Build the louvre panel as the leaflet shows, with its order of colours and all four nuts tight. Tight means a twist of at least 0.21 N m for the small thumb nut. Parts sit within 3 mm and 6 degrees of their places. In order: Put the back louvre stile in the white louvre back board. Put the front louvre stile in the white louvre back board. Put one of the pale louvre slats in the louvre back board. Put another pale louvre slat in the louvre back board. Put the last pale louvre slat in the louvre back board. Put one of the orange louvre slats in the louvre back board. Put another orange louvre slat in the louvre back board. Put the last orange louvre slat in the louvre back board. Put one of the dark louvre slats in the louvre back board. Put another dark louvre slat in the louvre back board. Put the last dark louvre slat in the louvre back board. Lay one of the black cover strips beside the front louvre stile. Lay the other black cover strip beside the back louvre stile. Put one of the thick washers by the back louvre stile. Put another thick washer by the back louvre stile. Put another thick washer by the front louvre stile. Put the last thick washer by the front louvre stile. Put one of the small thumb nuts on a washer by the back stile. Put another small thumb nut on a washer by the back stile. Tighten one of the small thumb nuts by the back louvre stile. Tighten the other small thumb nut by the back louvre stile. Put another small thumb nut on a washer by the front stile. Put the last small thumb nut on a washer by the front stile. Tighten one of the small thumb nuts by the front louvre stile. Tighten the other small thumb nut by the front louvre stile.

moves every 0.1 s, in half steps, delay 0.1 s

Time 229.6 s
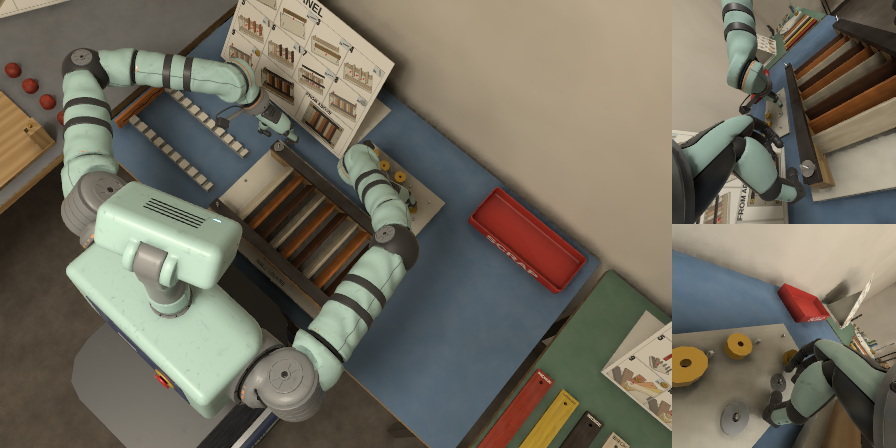C571 R553868387502600500594498466017t514519591i514560590m505536562e541785333 L484841415500600500406501534020t513483591i514438592m505463562e391790425

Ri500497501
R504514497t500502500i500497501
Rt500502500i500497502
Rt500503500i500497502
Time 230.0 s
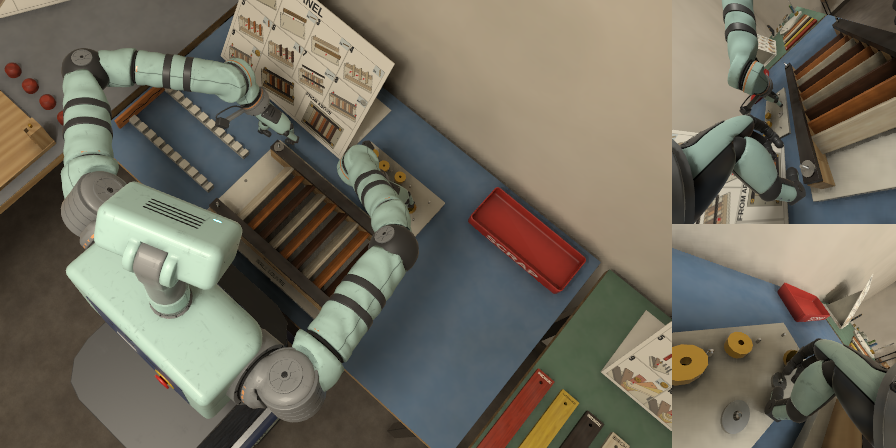C571 R553868387502600500594498466010t514522591i515555590m505536562e541785333 L484841415500600500406501534020t513483591i514438592m505463562e392790425

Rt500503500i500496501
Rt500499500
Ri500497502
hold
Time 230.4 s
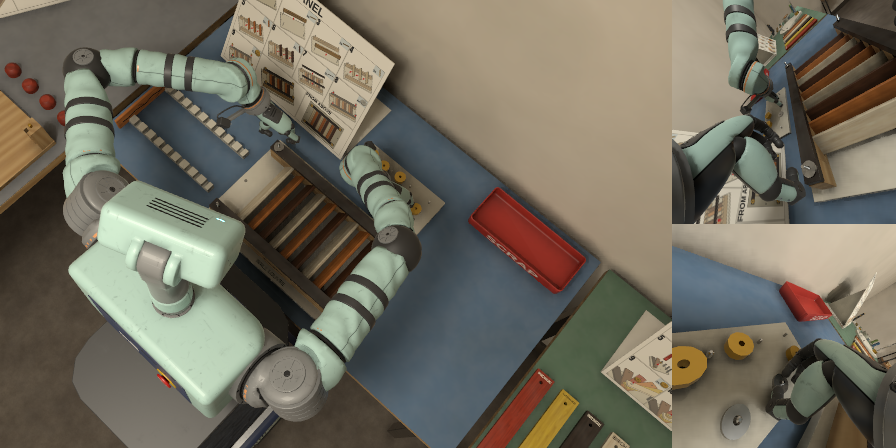C571 R554869387501600501594500466007t514524591i515550590m505536562e541785333 L485841416500600500406500534020t513483591i514438592m505463562e391789425

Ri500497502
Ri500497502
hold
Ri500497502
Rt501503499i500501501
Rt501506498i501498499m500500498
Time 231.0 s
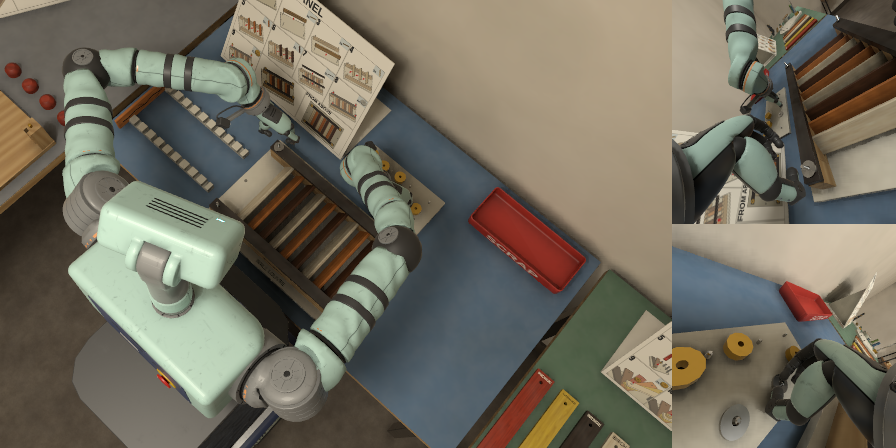C571 R554869387501600501594500466005t514523591i516545590m505536562e541785333 L485841415500600500406500534020t513483591i514438592m505463562e391789425

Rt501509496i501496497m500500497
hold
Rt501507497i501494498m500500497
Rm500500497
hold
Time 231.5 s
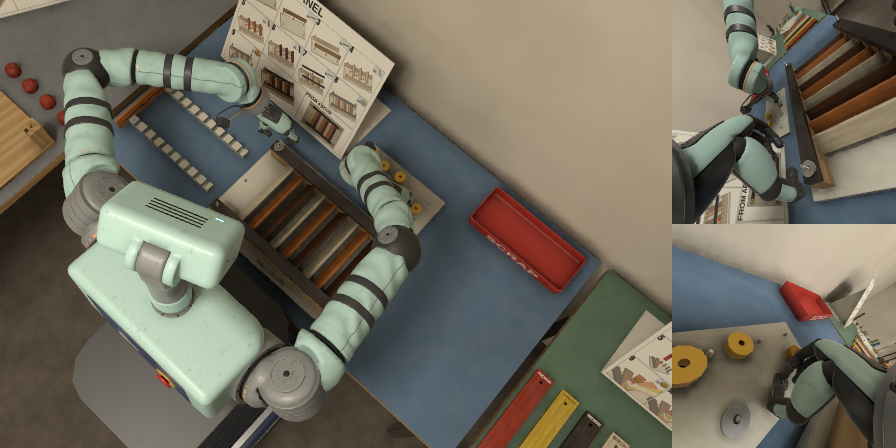C571 R554869387500600501594500466003t514526590i516546590m505536559e541785333 L485841416500600500406501534020t513483591i514438592m505463562e391789425

hold
R500496498t500505498i500495498m500500498
R500484498t500502499i500498499m500500499
R500466498t500499500i500501500m500500501
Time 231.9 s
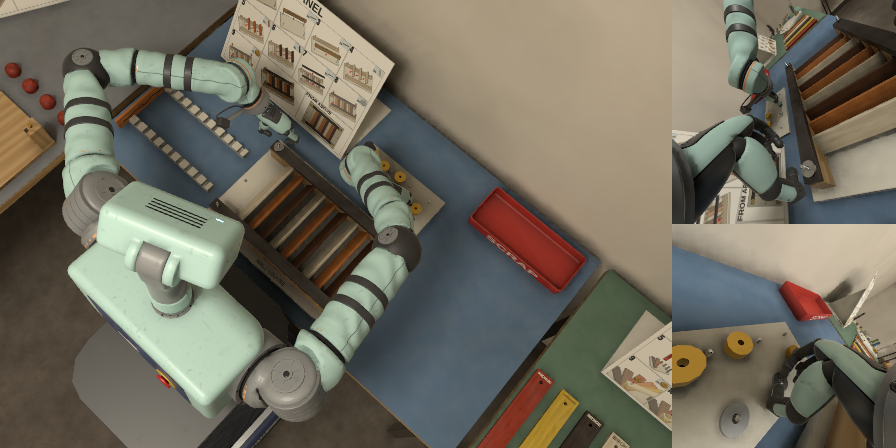C571 R554869387500600501594500466003t515526591i518545591m505536557e541785333 L485841416500600500406500534020t513483591i514438592m505463562e391789425

R499452496t500498500i500502499
R499460494t500493501i499511501m500500504
R499472496t499491499i498515501m500500504
Rt499492500i497514501m500500504
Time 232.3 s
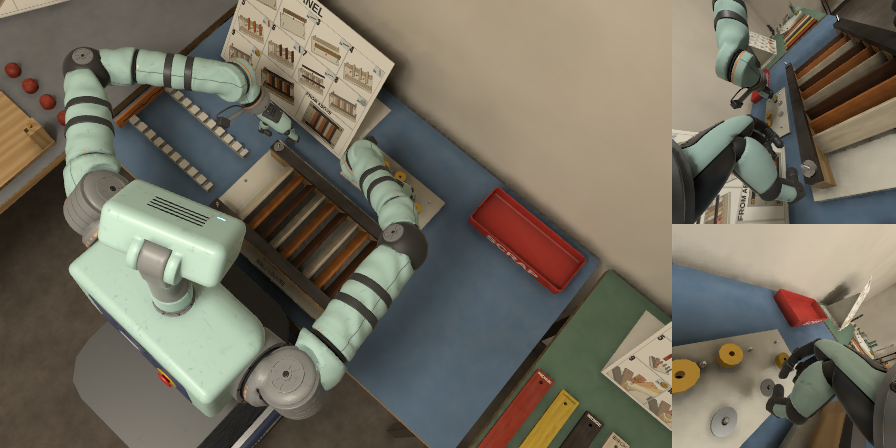C571 R553862387500600501594500466005t515524591i517548590m505536558e543779332 L485841416500600500406501534020t513483591i514438592m505463562e391789425

Rt499496500
R500498498
Ri499501500m500500501
R499494496
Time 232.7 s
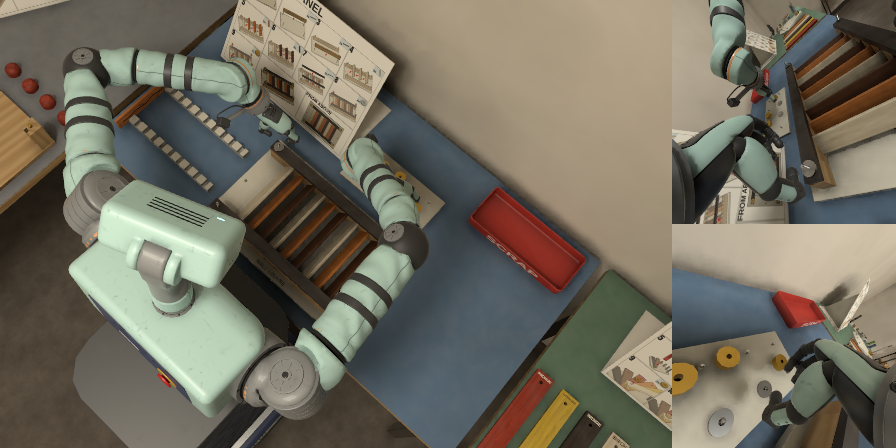C571 R554860387500600500594500466019t514517591i515561591m505536562e543778332 L485841416500600499406500534020t513483591i514438592m505463562e391789425

R499482496
R499464496
R499436496
R502416498e508450488
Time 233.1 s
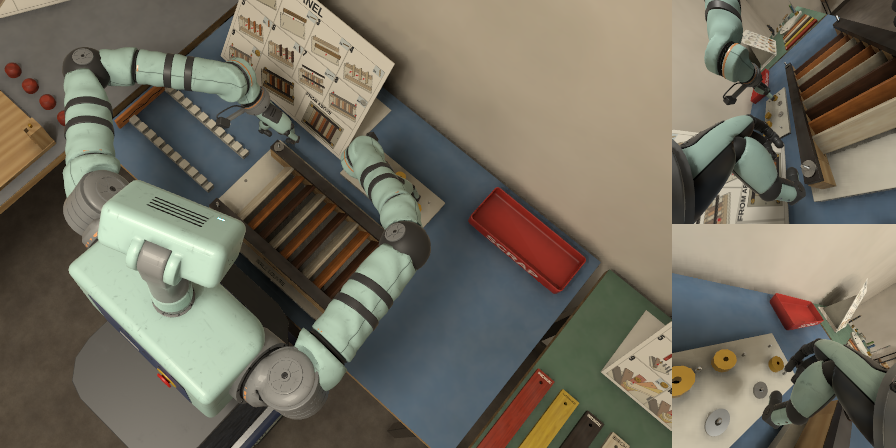C571 R553856387500600500594500466019t514517591i514562591m505536562e543775331 L485841416500600500406500534020t513483591i514438592m505463562e391789425

R502424498 Le502496502
R501446496
hold
R500506498
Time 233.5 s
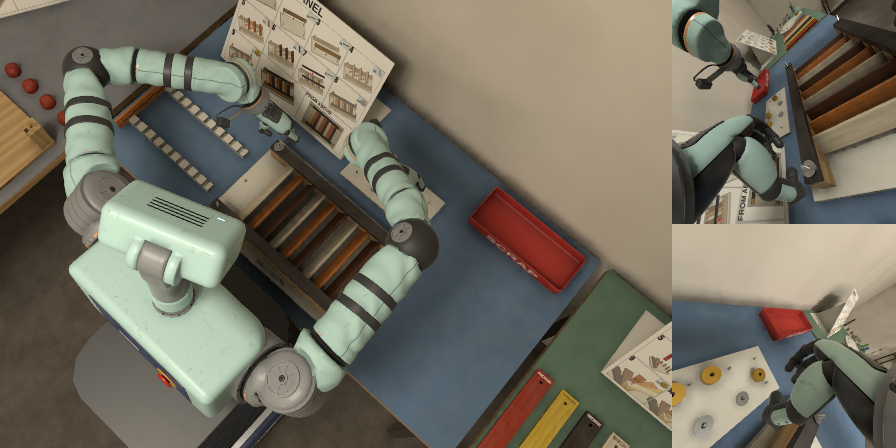C571 R554841387500600501594500466019t514517591i514562591m505536562e545764329 L485841416500600500406501534020t513483591i514438592m505463562e391788425

R500536500
R502556498
R501566496
R499566496
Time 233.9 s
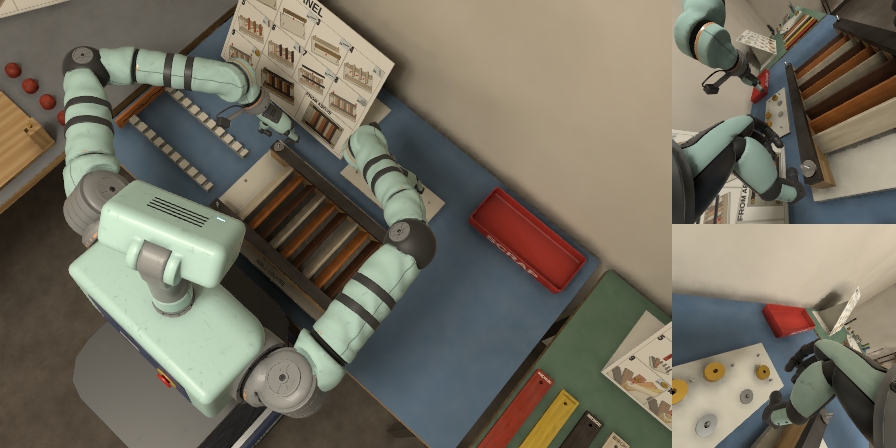C571 R554846387500600500594500466019t514517591i514562591m505536562e544769330 L485841416500600500406500534020t513483591i514438592m505463562e391789425

R499554496
R499538496
R500518498
hold
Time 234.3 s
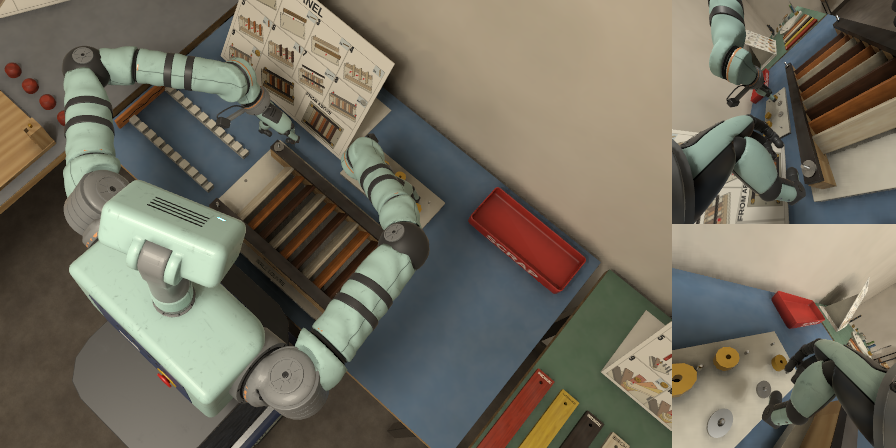C571 R554861387500600500594500466019t514517591i514562591m505536562e543778332 L485841416500600500406500534020t513483591i514438592m505463562e391788425

hold
R499496496
R499498496
R499510496
R500522498
R502528498
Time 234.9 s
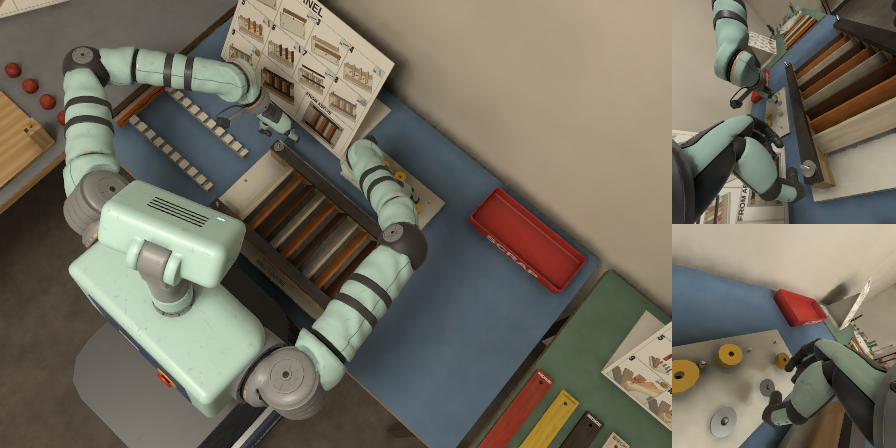C571 R554862387500600500594500466019t514517591i514562591m505536562e543780332 L485841416500600500406500534020t513483591i514438592m505463562e391788425

R501528496
R499520496500498500500
R499512496
R500506498
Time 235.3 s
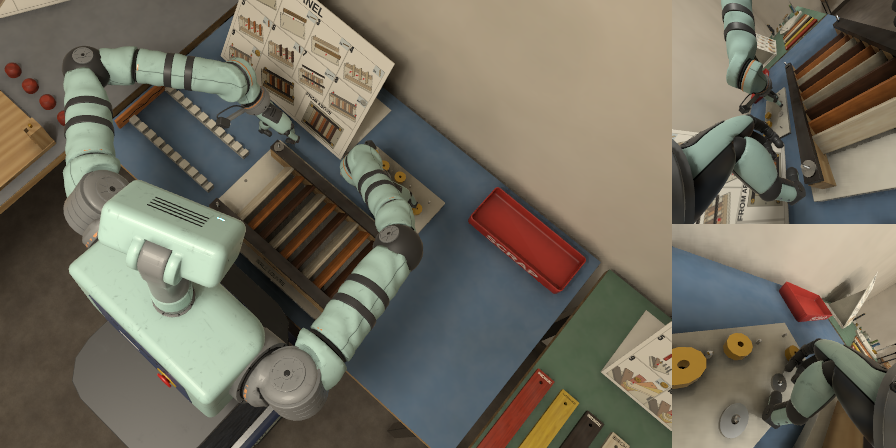C571 R554869387500600500594500466019t514517591i514561591m505536562e541784333 L485841416500600500406500534020t513483591i514438592m505463562e391789425

R500500498
hold
Rt500503500i500498501
Rt500505500i500496501
hold
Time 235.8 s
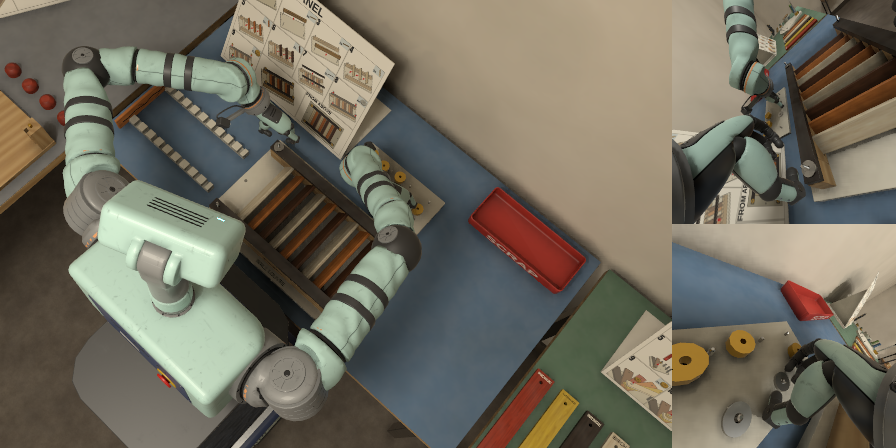C571 R554870387500600500594500467019t514518590i514561591m505536562e541785333 L485841416500600500406500534020t513483591i514438592m505463562e391789425

Rt501503500i501495500
Rt501502500i501495500
Ri501495500
Rt500502500i500496501
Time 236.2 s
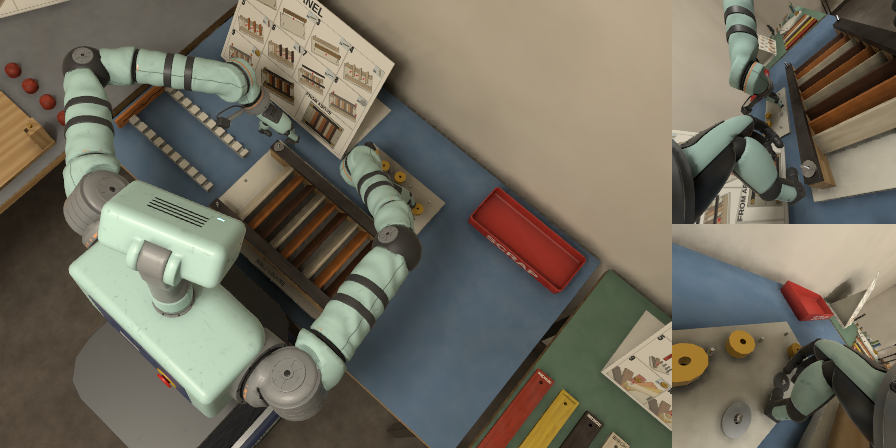C571 R554870387500600500594500467011t514522591i515556591m505536562e541785333 L485841416500600500406500534020t513483591i514438592m505463562e391789425

Rt500502500i500496501
Rt500500499i500499500
Rt500502498i500497498m500500498
hold
Rt500504499i500496499m500500497
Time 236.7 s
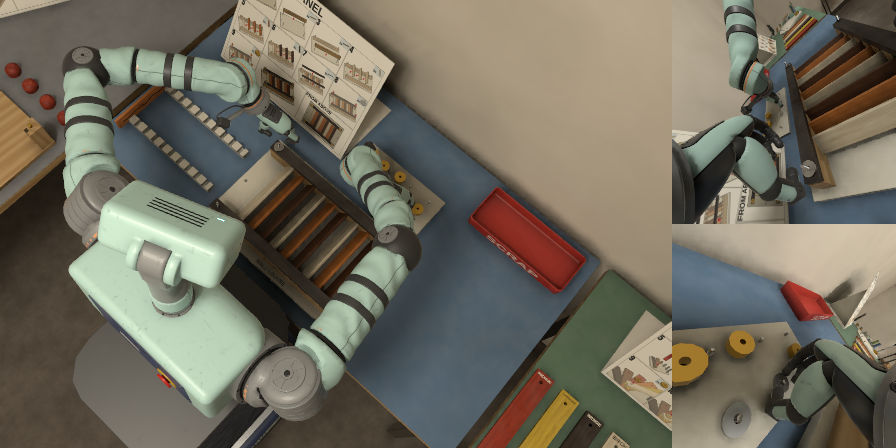C571 R554870387500600500594500467009t514523590i515553592m505536562e541785333 L485841416500600500406500534020t513483591i514438592m505463562e391789425

Ri501495499
Rt500504499m500500497
Rt500505499i501494498
R501498496
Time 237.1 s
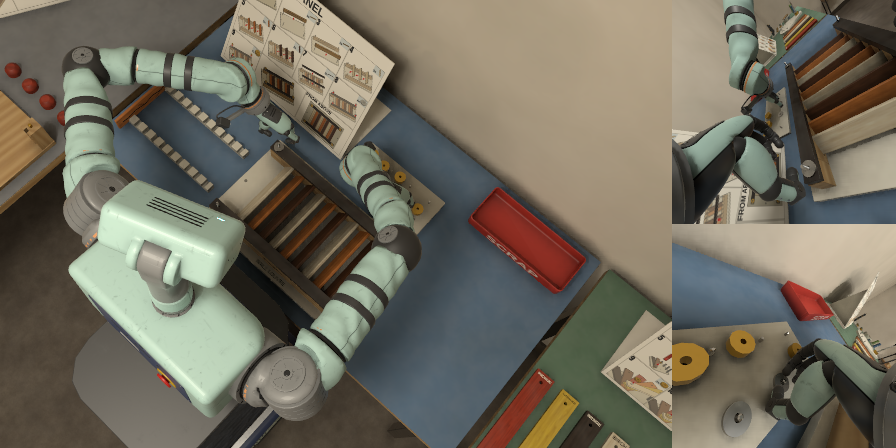C571 R554870387500600500594500467008t514524590i515553592m505536558e541785333 L485841416500600500406500534020t513483591i514438592m505463562e391789425

R501490496m500500498
R500480498
R500462498t501507497i502492497m500500498
R501446496
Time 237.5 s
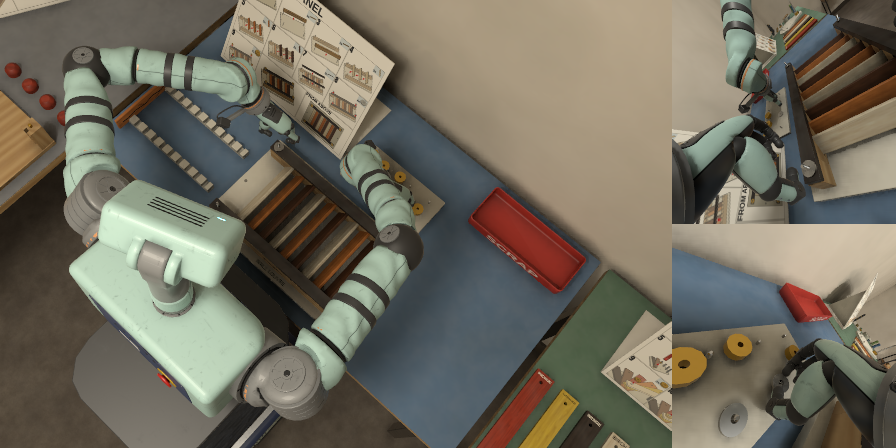C571 R554867387500600500594500467008t514524591i515553592m505536556e542784333 L485841416500600499406500534020t513483591i514438592m505463562e391789425

R501428496t501509496i501491496m500501498e513458491
R499416494500502500500
R492416483500508502500
R483426467498516502500
